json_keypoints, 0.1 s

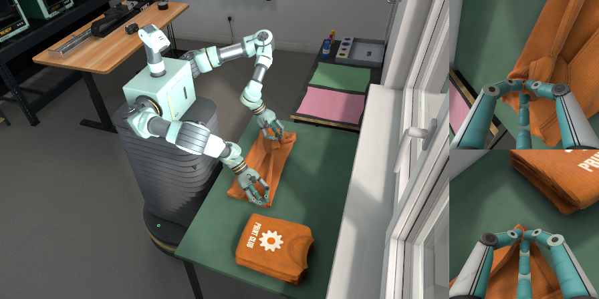R 565 -219 28, 66 -23 -71, -72 -44 -53, 1, tips 0 -11 145, 6 4 144, -6 5 144. L 514 134 61, 55 -2 -84, -44 -85 -27, 4, tips 0 11 144, 8 -5 144, -8 -5 144. Base. Camera 842 -1000 1094, -35 64 -68, 91 40 -9
{"right": {"points": [485.3, -191.1, 113.2, 572.9, -213.9, 33.6, 557.4, -223.2, 22.1], "thumb": [0.0, -10.9, 145.3], "index": [5.7, 4.2, 143.8], "middle": [-6.4, 5.0, 143.7]}, "left": {"points": [448.5, 135.8, 161.7, 509.2, 123.6, 58.1, 519.8, 144.2, 64.7], "thumb": [0.0, 11.0, 143.9], "index": [8.2, -4.6, 143.9], "middle": [-8.3, -4.8, 143.6]}, "base": [0.0, 0.0, 0.000]}

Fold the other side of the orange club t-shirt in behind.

{"right": {"points": [489.0, -191.3, 115.6, 574.3, -215.2, 33.9, 559.5, -223.8, 23.5], "thumb": [0.0, -5.1, 142.5], "index": [1.0, 0.3, 140.8], "middle": [-1.3, 0.3, 140.6]}, "left": {"points": [466.2, 133.5, 182.6, 525.3, 123.3, 78.2, 534.3, 140.4, 83.5], "thumb": [0.0, -2.2, 136.3], "index": [-9.9, 5.5, 131.2], "middle": [9.2, 5.7, 130.9]}}
